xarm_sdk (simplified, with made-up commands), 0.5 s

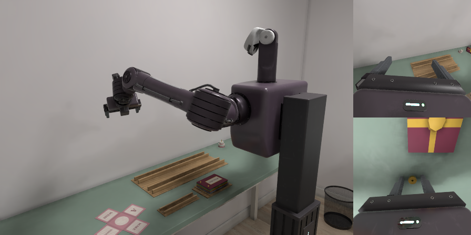R 504 -579 11, 0 0 -100, 72 -69 0, 46. L 401 470 420, 78 -29 -56, -30 -95 8, 110. Base. Camera -537 871 648, 79 -57 -25, -59 -81 -3
right.set_servo_cartesian([504.1, -579.4, 10.8, -179.7, 0.0, 46.4])
right.set_gripper_position(357)
left.set_servo_cartesian([400.8, 469.8, 420.5, 172.3, -55.6, -11.4])
left.set_gripper_position(850)
base.move(0.0, 0.0, 0.0)

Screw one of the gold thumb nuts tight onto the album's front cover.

right.set_servo_cartesian([503.5, -578.7, 7.1, -179.8, 0.0, 46.3])
right.set_gripper_position(133)
left.set_servo_cartesian([400.3, 470.1, 420.5, 172.3, -55.7, -11.4])
base.move(0.1, -0.1, 0.0)
